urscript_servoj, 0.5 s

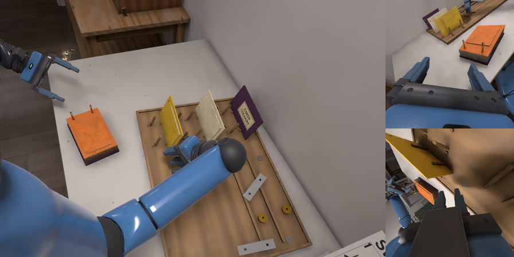R joints 24 4 92 41 -105 -5, 445 -223 72, 8 66 -75, -16 -73 -66, 25. L joints 26 8 72 67 -96 46, 494 192 82, 26 -89 -37, -87 -5 -49, 94. Torso joints 762. Base. Camera 92 -386 758, 56 19 -81, 46 -88 11
servoj([0.4184, 0.0642, 1.6016, 0.7189, -1.8382, -0.0947]) # right
rq_move(188) # right
servoj([0.4581, 0.1430, 1.2643, 1.1715, -1.6686, 0.7980]) # left
rq_move(0) # left
set_torso([0.762])
set_base([0.000, 0.000, 0.0000])

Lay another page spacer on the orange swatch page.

servoj([0.4090, 0.2346, 1.5337, 0.3592, -1.8026, -0.1430]) # right
set_base([0.000, 0.000, 0.0002])
